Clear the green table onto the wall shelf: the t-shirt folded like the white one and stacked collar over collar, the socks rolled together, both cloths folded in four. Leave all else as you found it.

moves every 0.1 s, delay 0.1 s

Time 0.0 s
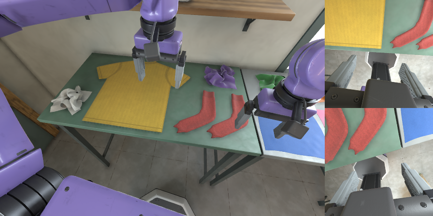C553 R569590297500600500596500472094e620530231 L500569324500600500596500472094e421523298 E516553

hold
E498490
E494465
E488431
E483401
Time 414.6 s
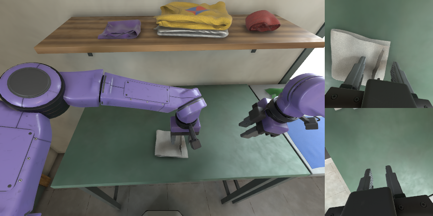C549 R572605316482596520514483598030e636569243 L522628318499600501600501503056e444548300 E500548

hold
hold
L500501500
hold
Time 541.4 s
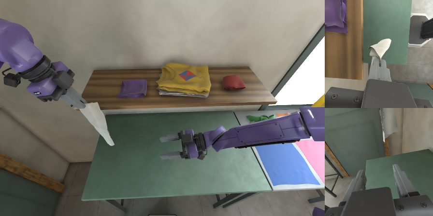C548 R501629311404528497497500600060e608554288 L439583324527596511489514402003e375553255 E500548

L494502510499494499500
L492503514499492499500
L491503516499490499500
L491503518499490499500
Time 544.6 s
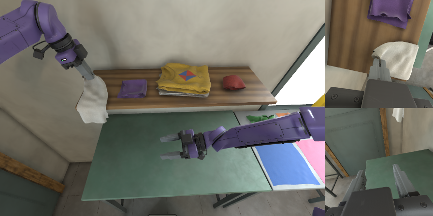C548 R501629311404528497497500600060e608554288 L431585364523597510507508401003e394545280 E500548

hold
hold
hold
hold
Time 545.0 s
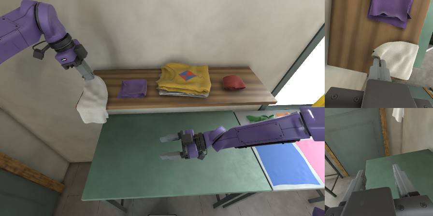C548 R501629311404528497497500600060e608554288 L431585364523597510507508401003e394545280 E500548

hold
L501500503501501500500
L502500506
L504501511502502500500
R501500500 L505501514
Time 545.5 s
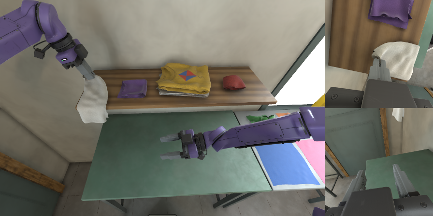C548 R501629311404528497497500600060e608554288 L432585366524597510506509401003e395545281 E500548

L506501516503502501500
L506500517503502501500
L505500517503502501500
L504501517503502501500
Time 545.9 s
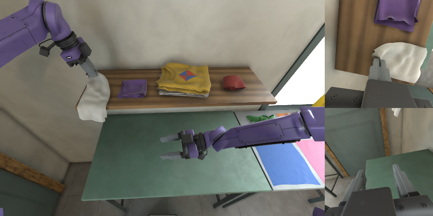C548 R501629311404528497497500600060e608554288 L434585371523597512504512401003e399545284 E500548

L503501517503502501500
L503501517503502501500
L502501517
L502501517503501501500
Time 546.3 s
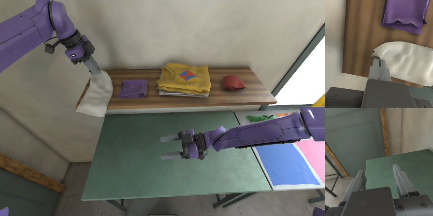C548 R501629311404528497497500600060e608554288 L435586376522596514501514401003e403546288 E500548

L501500518
L501501518503500501500
L501500518503500501500
L501501518503500501500
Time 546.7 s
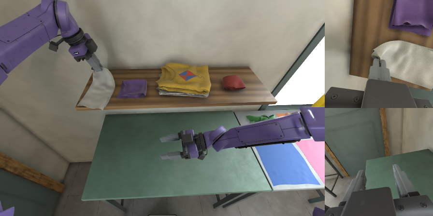C548 R501629311404528497497500600060e608554288 L435586382522596517501517401003e408547291 E500548

L501501518503501501500
L501501518503501501500
L500500516503500501500
L500501513
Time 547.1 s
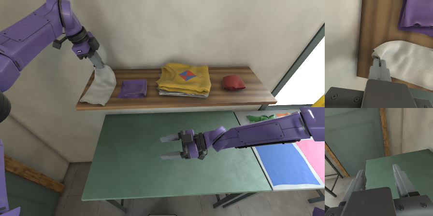C549 R501629311404528497497500600060e608554288 L435586387521596519500519402003e413548295 E500548

L500500508
L500500504501500500500
hold
hold
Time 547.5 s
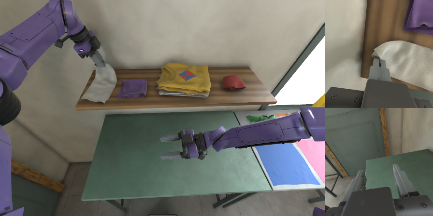C548 R501629311404528497497500600060e608554288 L435586389521596520500521402003e415549296 E500548

hold
L500498498501502500500
L500496495501503500500
L499494491502505499500
L498492488503506498500
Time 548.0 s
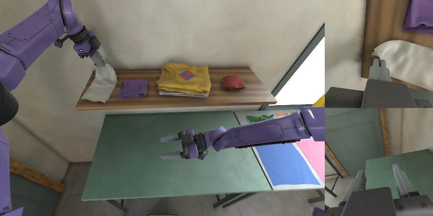C549 R501629311404528497497500600060e608554288 L435586388521596521497522402003e413548295 E500548

L498492486504507498500
L497492484504508498500
L497493484504508498500
L498494484503509498500
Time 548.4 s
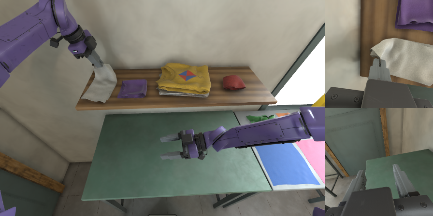C548 R501629311404528497497500600060e608554288 L434583384525594523490526404003e405547290 E500548

L498495484503509498500
L498496484504509498500
L498498484504508498500
L498500483504506498500
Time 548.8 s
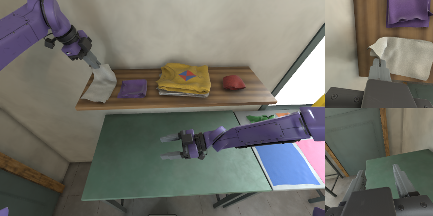C549 R501629311404528497497500600060e608554288 L434582379528593524483530406003e400547286 E500548

L497501483503505498500
L498502483503504498500
L498503483503503498500
L498505483503503498500
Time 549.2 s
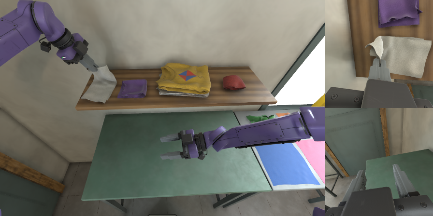C548 R501629311404528497497500600060e608554288 L433582374531591526478534408003e394548281 E500548

L497507483503503498500
L497507484504503499500
L497508484504503499500
L498508485504503499500
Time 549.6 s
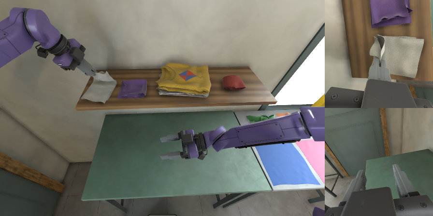C548 R501629311404528497497500600060e608554288 L432585369534589529476538411003e387551275 E500548

L498509485503502498500
L498509486503501499500
L498509486504499499500
L498510487505498499500
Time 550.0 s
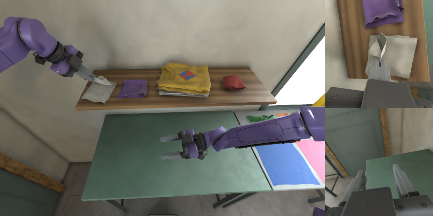C549 R501629311404528497497500600060e608554288 L431587364535588532475542413003e382554270 E500548

L498511487505497499500
L498512487505497499500
L498512488504497500500
L499512489504497499500
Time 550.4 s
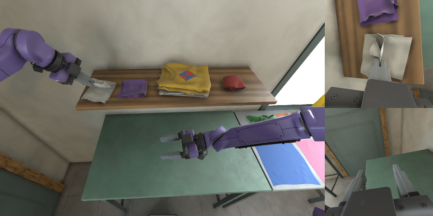C548 R501629311404528497497500600060e608554288 L431591360535586538479547414003e378557264 E500548

L499511491504497500500
L500509493
L500505495502498500500
hold
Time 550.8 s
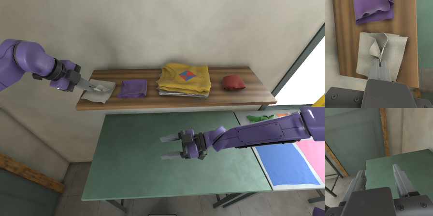C548 R501629311404528497497500600060e608554288 L431594358534584542481550415003e375560260 E500548

L500501499
hold
hold
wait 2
L500500497500500500511
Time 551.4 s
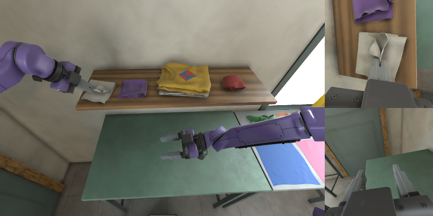C548 R501629311404528497497500600060e608554288 L430594358534584542482550415003e375560260 E500548

L499501494500500500525
L499501491
L498500490
hold
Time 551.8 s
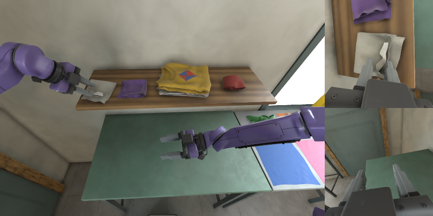C549 R501629311404528497497500600060e608554288 L430595356534584542482550415028e374561258 E500548

hold
hold
hold
hold
L500500496
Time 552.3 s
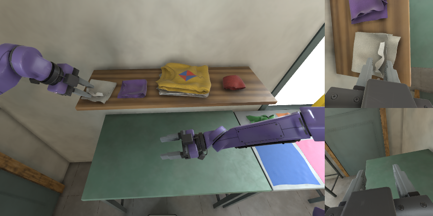C549 R501629311404528497497500600060e608554288 L430595355534584542482550415028e374561257 E500548

L499501493
L498501488
L498501486
L498500484499500501500
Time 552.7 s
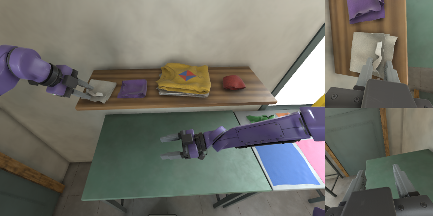C548 R501629311404528497497500600060e608554288 L430595352534584542482550415028e373562255 E500548

L498499484498499502500
L497496484497499503500
L498493485496498504497
L498490488495498505500
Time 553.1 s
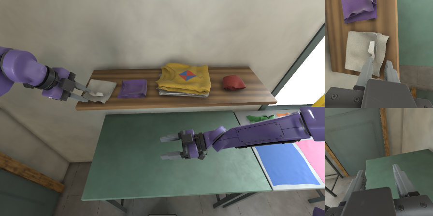C548 R501629311404528497497500600060e608554288 L429594347531586541481548414028e372563252 E500548

L499489492494498505500
L500488496493499506500
L502488499492500506497
L503487501492500507500
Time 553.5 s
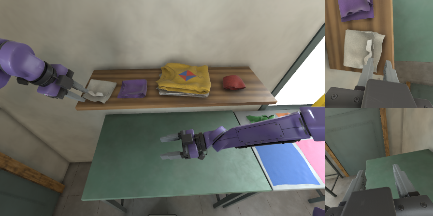C548 R501629311404528497497500600060e608554288 L429590345525590535480540411022e373560255 E500548

L505486502492500507500
L507485504492500507500
L508484505492500507496e517480523
L508485507493500506500
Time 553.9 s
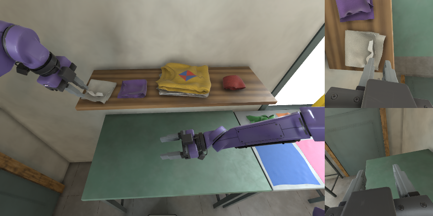C548 R501629311404528497497500600060e608554288 L430586346519594527477531408018e378553261 E500548

L507488507494500505500
L505492506496500503500
hold
L501498501
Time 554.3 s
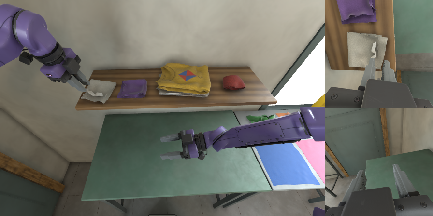C549 R501629311404528497497500600060e608554288 L432583348515597522476525406018e381549266 E500548

hold
hold
L503500505498499501500
L506501511496498502500
L509503518494497503500
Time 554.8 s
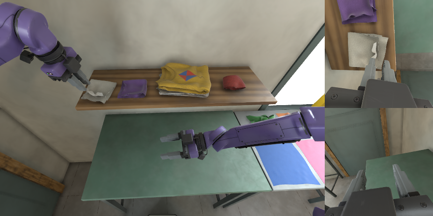C548 R501629311404528497497500600060e608554288 L433583349514597521476524406018e383548268 E500548

L510505522493497504497
L511507523493497504500
L510509522493497505500
L509511520493496505500
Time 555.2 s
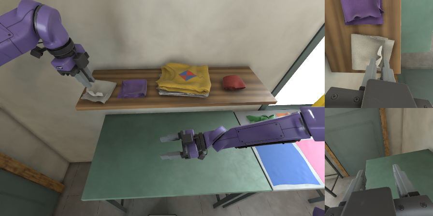C549 R501629311404528497497500600060e608554288 L435584355510599513479515404015e391544276 E500548

L508511518492496505500
L507513515492496505500
L506513513492496504500
L505515511493497504500
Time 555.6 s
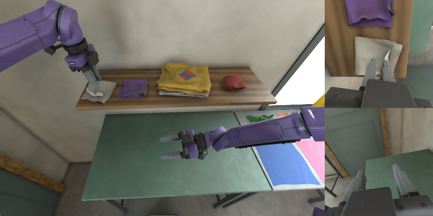C548 R501629311404528497497500600060e608554288 L438588360504600505482506402015e400543284 E500548

L504516509494498503500
L503519507495498503500
L503521506496498502500
L502521504496499502500
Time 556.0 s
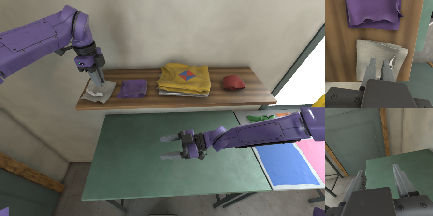C548 R501629311404528497497500600060e608554288 L439593363501600498485498401015e405545288 E500548

L501520503497499501500
L501514501
hold
hold
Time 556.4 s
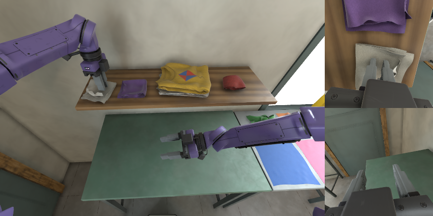C549 R501629311404528497497500600060e608554288 L439599364500600495486495401015e406547290 E500548

hold
hold
L500500500500500501500
L500501501
hold
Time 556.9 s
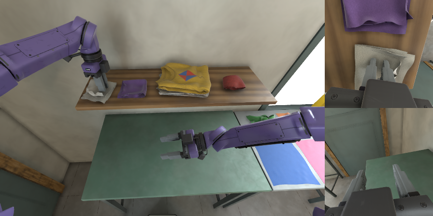C548 R501629311404528497497500600060e608554288 L440599364499600495486495401015e406547290 E500548

L500502500
hold
L499502500
L499502500
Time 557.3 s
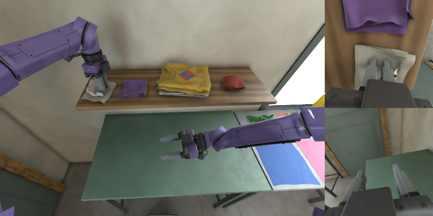C548 R501629311404528497497500600060e608554288 L440600364499600495486495401015e406547290 E500548

hold
hold
hold
hold
L500500500499500500506
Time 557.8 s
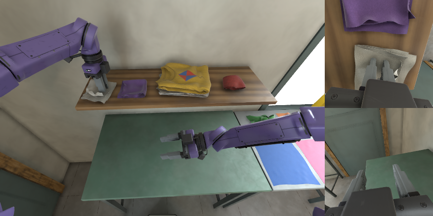C548 R501629311404528497497500600060e608554288 L439600364499600495486495401015e406547290 E500548

L500500499500500500500
L500501497500500499509
L500501495501500499500
L500502493502500499509
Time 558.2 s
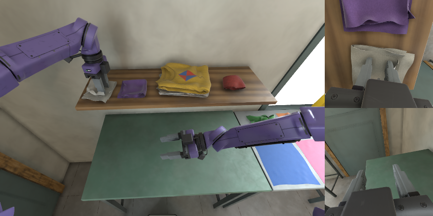C548 R501629311404528497497500600060e608554288 L439600364499600495486495401030e406547290 E500548

L500502493
L499502493501500500509
L499501493501500500500
L499501493500500500510
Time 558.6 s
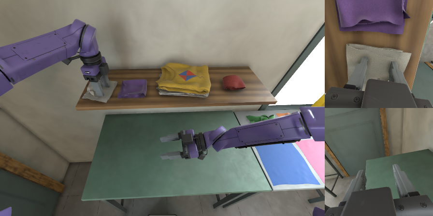C548 R501629311404528497497500600060e608554288 L439600362500600497486497401048e402547288 E500548

L499501492500500500500
L498501492500500500510
L498501492
L498501492500500500510
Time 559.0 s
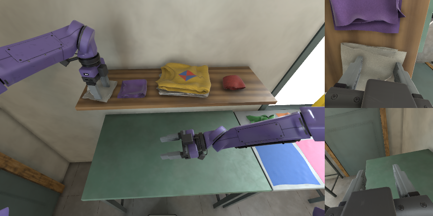C548 R501629311404528497497500600060e608554288 L439600360500600498486498401068e400547286 E500548

L499501492
L499501492
L499500493
hold
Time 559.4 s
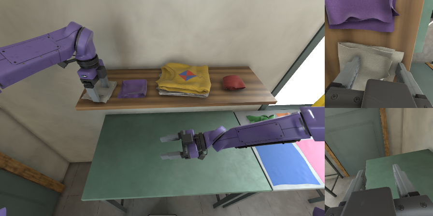C548 R501629311404528497497500600060e608554288 L439600357500600498486498401079e398547284 E500548

hold
hold
hold
L500496500
L500490500500500500496
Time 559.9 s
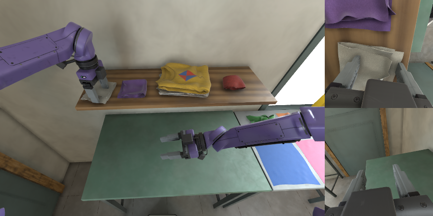C548 R501629311404528497497500600060e608554288 L438600356500600498486498401079e398547284 E500548

L499485500
L499483500500500500485
L496483504499500500500
L493484508498500501484
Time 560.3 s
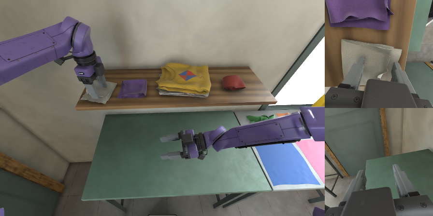C548 R501629311404528497497500600060e608554288 L438596357500600498486498401060e398545284 E500548

L490486513
L488489516498500501485
L487494519498500501500
L488499519498500500485
